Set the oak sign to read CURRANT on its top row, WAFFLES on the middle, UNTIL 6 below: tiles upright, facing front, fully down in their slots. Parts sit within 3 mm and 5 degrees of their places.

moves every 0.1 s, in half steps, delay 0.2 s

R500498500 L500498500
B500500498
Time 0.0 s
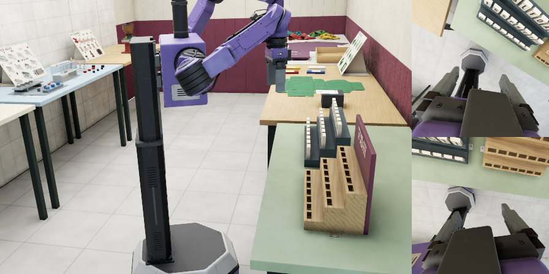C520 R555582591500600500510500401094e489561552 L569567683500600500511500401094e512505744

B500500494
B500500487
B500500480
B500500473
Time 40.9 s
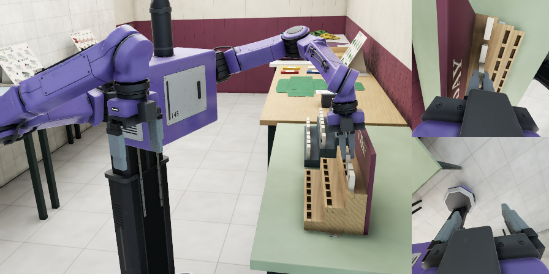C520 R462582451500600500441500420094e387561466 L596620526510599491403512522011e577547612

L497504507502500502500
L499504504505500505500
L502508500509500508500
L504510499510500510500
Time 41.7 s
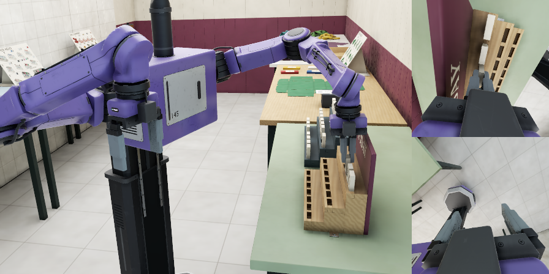C520 R462582450500600500440500420094e387561466 L596622526504600497403504523011e577549608

L502506498
L502504498
hold
hold
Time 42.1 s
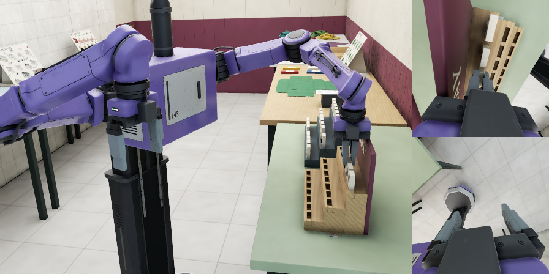C520 R462582451500600500441500420094e387561466 L596624526500600500403500523011e576550605

hold
hold
L500498500500500500515
hold
hold
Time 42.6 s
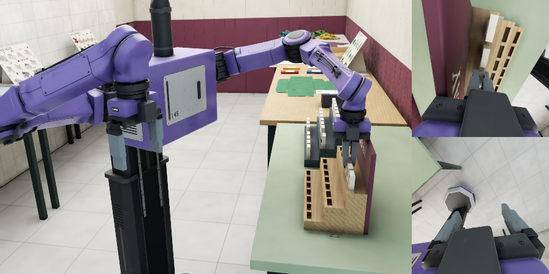C520 R462582451500600500441500420094e387561466 L596624526500600500403500523026e576550605

L500498500
L500494500
L500476502
L501450506e498482510
L504424523e498472530
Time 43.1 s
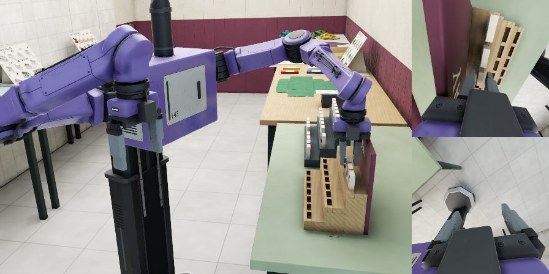C520 R462582451500600500441500420094e387561466 L596623526500600500403500523026e576550605

L505408546e498466551
L511418580e500468582
L513440609e500478606
L516472627e499496620
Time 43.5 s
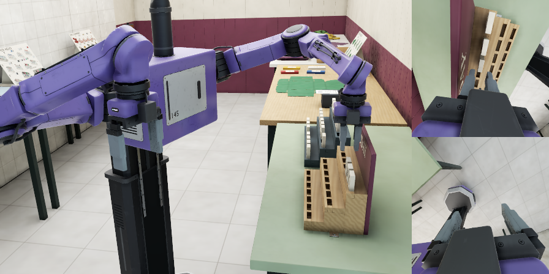C520 R462582450500600500440500420094e387561466 L597612530500600500403500523026e576546609

L516494636e494510625
L516510636e488522624
L516518636e482534621
L516524636
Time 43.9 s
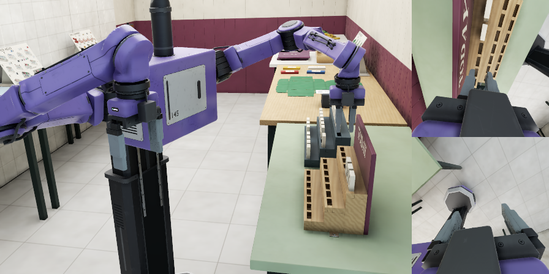C520 R462582451500600500440500420094e387561466 L600607551500600499403501523026e576544628

L516524638
L516526638
L516526638
L516526636
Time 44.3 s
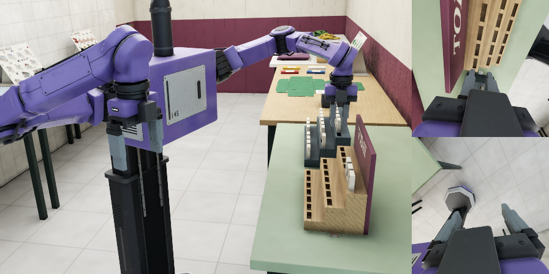C520 R462582451500600500441500420094e387561466 L602610573500600499403500523026e572550649

L516526636
L516526636
L514526637
L516526638
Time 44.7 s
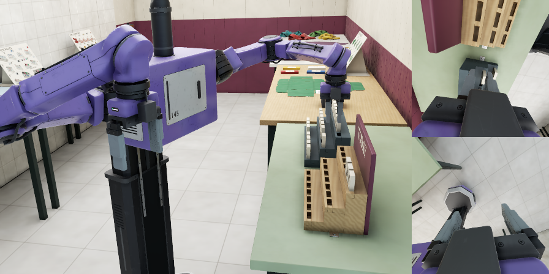C520 R462582451500600500441500420094e387561466 L605615598500600499403500523026e560563670

L516526638
L516528636
L515528633
L513536629
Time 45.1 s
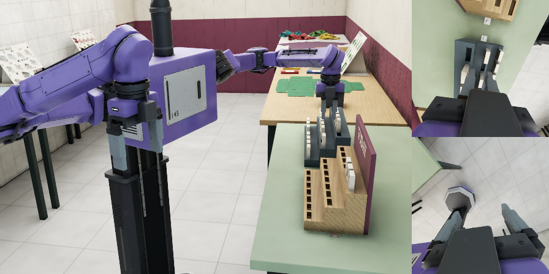C520 R462582451500600500440500420094e387561466 L608620621500600499403500523026e548574680

L512546616e449534523
L509556587e460528515
L508562554
L503554525
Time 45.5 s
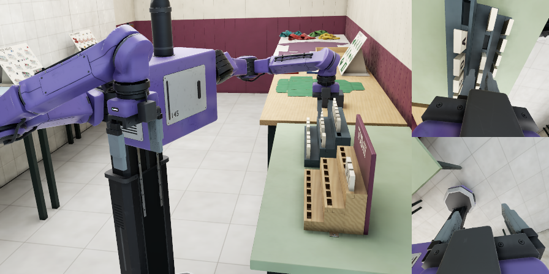C520 R462582451500600500441500420094e387561466 L610627640500600499403500523026e539581684

L502540511
L500522502
hold
hold
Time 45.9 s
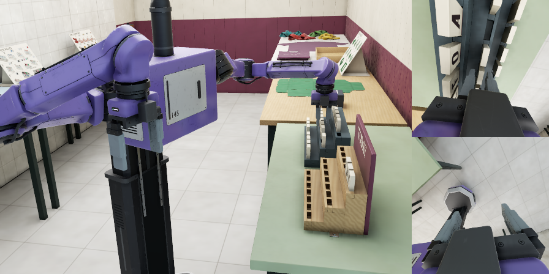C520 R462582451500600500441500420094e387561466 L611635644500600500403500523026e538583684

L500498500
hold
hold
L500498500500500500474
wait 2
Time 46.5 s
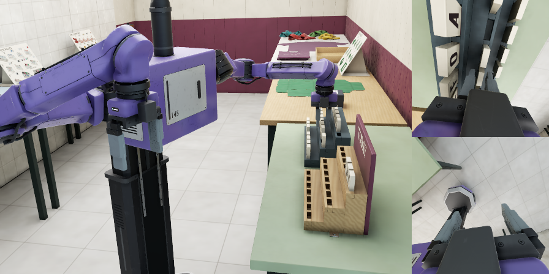C520 R462582451500600500440500420094e387561466 L611635644500600500403500523014e537583684

hold
L500486500
L500462500
L498430498
L497402493
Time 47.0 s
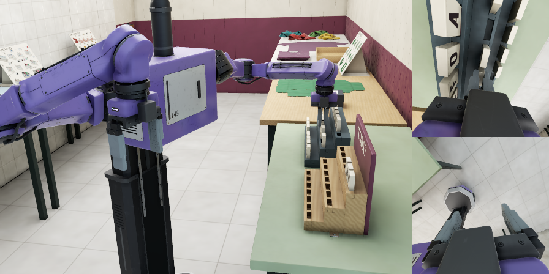C520 R462582451500600500441500420094e387561466 L611635644500600500403500523011e537583684

L496384477
L493382454
L491400423
L486436393
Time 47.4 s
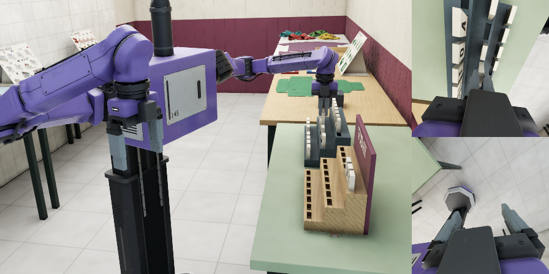C520 R462582451500600500440500420094e387561466 L611621643501600500403501523011e539580684

L484468373
L482492362
L483502360
L481508360
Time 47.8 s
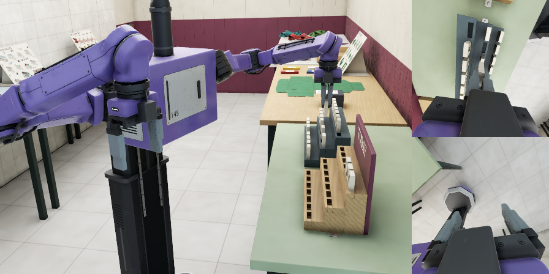C520 R462582451500600500441500420094e387561466 L609609627500600500403500523011e547573681

L481508360496500497500
L481508358
L483506358495500495500
L483508356493500495500
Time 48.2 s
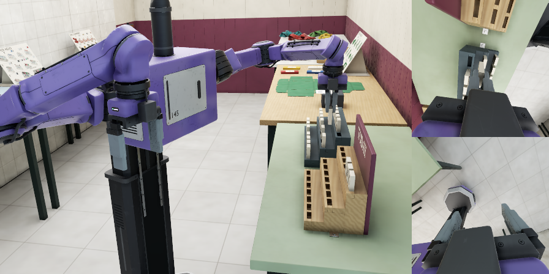C520 R462582451500600500441500420094e387561466 L606610604500600501403500523011e558564672

L483508356491500492500
L483508356491500492500
L483508358491500492500
L485508358491500492500e540480392
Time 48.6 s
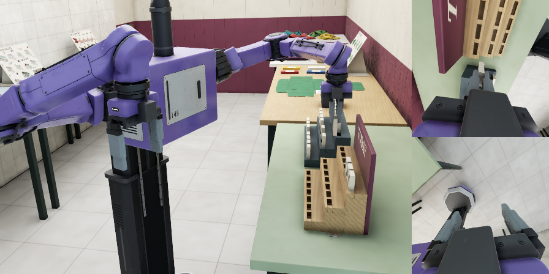C520 R462582451500600500441500420094e387561466 L602611577503600498403504523011e571554654

L484510362491500492500
L485514369491500492500
L488516386491500494500
L491518409493500495500
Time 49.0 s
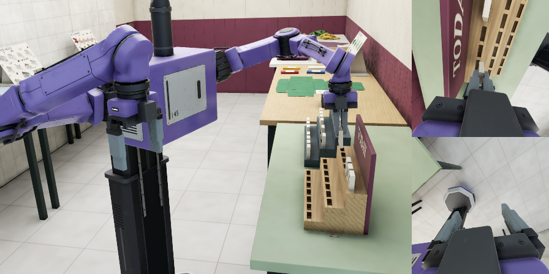C520 R462582451500600500441500420094e387561466 L600613553507600495403508522011e576550635

L494520436
L499520465496500497500
L501516486
L502510498
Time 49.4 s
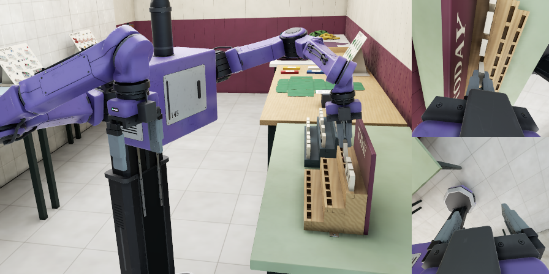C520 R462582450500600500441500420094e387561466 L598617538510599492403511522011e578550624

hold
hold
hold
hold
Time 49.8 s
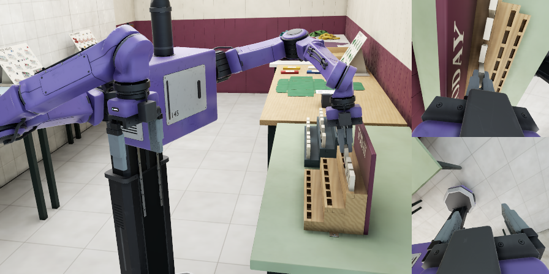C520 R462582451500600500440500420094e387561466 L598619538510599491403512522011e578551624

L500502500
L502506500
L500508502
L497506506
L497504507
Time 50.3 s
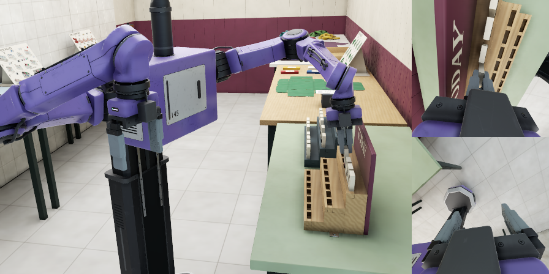C520 R462582451500600500440500420094e387561466 L598620538510599491403512522011e578551624

L499504506504500503500
L502506500507500507500
L504510499510500510500e503510474
L505512497510500510500
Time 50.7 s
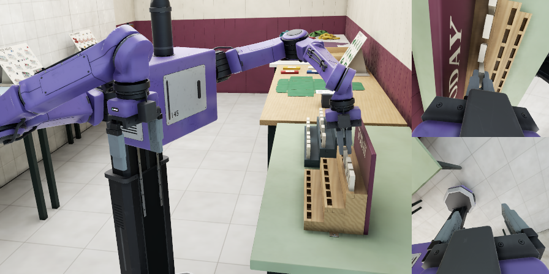C520 R462582451500600500440500420094e387561466 L598621538509599492403510522011e578551624

L505510497510500510500
L505508497508500510500
L505506497507500507500
L503508496505500505500
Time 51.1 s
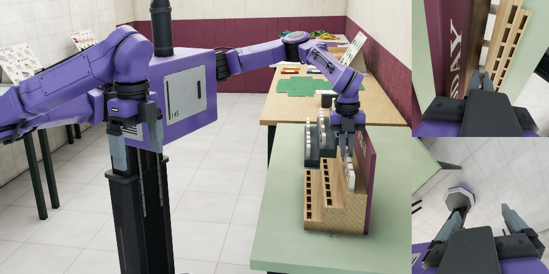C520 R462582451500600500440500420094e387561466 L599623537502600498403503523011e579553619

hold
hold
hold
L500500500500500500515
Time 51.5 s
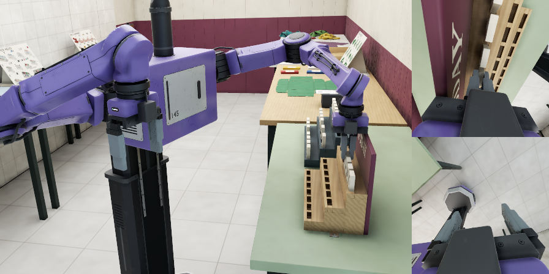C520 R462582451500600500441500420094e387561466 L599624537500600500403500523011e579553617

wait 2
L500498500
L500492502
L499470504
L499452516
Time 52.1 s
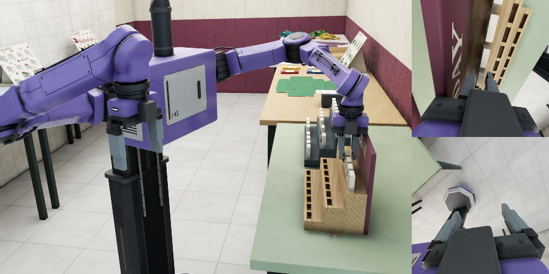C520 R462582451500600500441500420094e387561466 L599624537500600500403500523026e579553617

L494450550
L491464588e494494591
L487490618
L487510630
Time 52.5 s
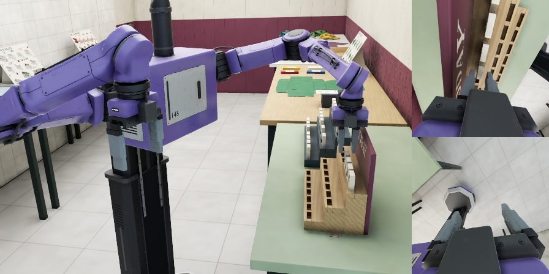C520 R462582450500600500440500420094e387561466 L599618540500600500403500523026e578550620

L486526634
L484536631
L483540629
L483542629
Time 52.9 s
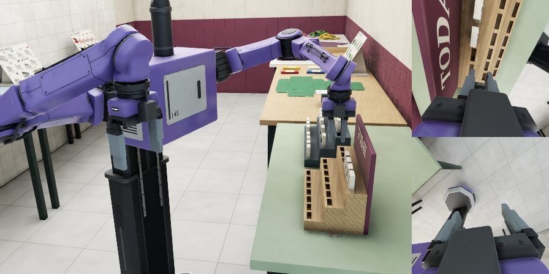C520 R462582451500600500441500420094e387561466 L596619563500600499403501523026e574554646

L484542631
L484542631
L485544629
L483546627
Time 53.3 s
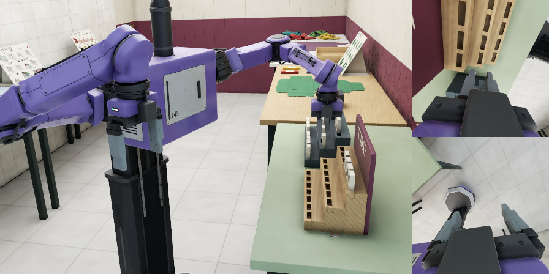C520 R462582451500600500440500420094e387561466 L594626584500600499403500523026e564562665

L485554619
L488562604
L492568574
L495564544
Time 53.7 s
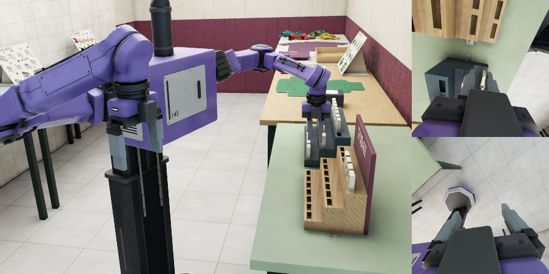C520 R462582451500600500440500420094e387561466 L591635605500600499403500523026e549573680

L498554520
L499536506
L500520502
hold
